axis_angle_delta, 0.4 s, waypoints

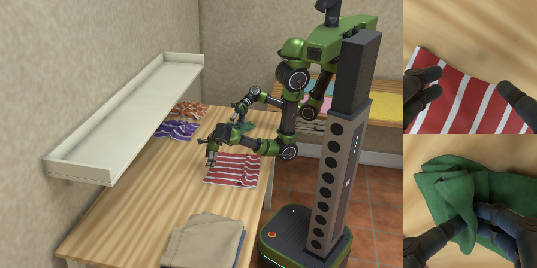R 523 33 32, 6 48 -87, -11 -87 -49, 4, tips 0 -10 143, 12 11 145, -12 11 146. L 375 454 81, 24 12 -96, 74 -67 11, 60, tips 0 39 146, 12 -37 147, -12 -38 147. Base. Camera -659 1669 1182, 57 -64 -51, -76 -65 -2

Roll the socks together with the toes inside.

right position: -0.1 -0.7 0.1; rotation: -0.99 0.12 0.00 8.9; gripper: 3.2; thumb: 0.0 -1.6 0.3; index: 0.0 1.1 0.1; middle: 0.0 1.1 0.1
left gripper: 6.0; thumb: 0.0 0.1 0.0; index: 0.0 0.0 0.0; middle: 0.0 0.0 0.0
base: 0.0 0.0 0.0
